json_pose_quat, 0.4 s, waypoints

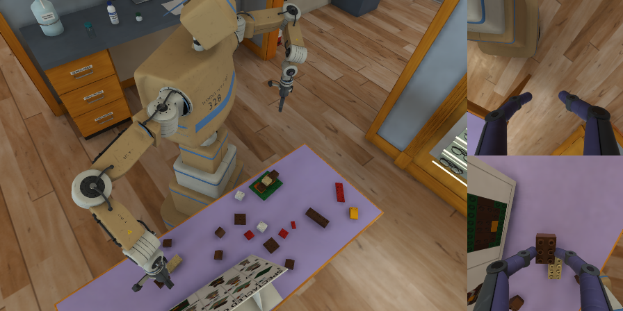R 153 -628 783, 1 0 -100, -95 31 -1, 25, tips 0 -20 145, 0 21 146. L 279 342 807, 0 0 -100, -13 99 0, 43, tips 0 31 146, 0 -29 147. Base. Camera 464 -783 1861, -22 56 -80, 92 39 2
{"right": {"position": [0.153, -0.628, 0.783], "rotation": [0.002, -0.587, 0.810, -0.004], "gripper": 0.025, "thumb": [0.000, -0.020, 0.145], "index": [0.000, 0.021, 0.146]}, "left": {"position": [0.279, 0.342, 0.807], "rotation": [0.001, -0.063, 0.998, -0.001], "gripper": 0.043, "thumb": [0.000, 0.031, 0.146], "index": [0.000, -0.029, 0.147]}, "base": [0.000, 0.000, 0.000]}

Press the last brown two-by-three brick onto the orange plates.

{"right": {"position": [0.216, -0.469, 0.792], "rotation": [0.001, -0.575, 0.818, 0.001], "gripper": 0.010, "thumb": [0.000, 0.008, 0.131], "index": [0.000, -0.021, 0.122]}, "left": {"position": [0.280, 0.342, 0.807], "gripper": 0.044, "index": [0.000, -0.030, 0.147]}}
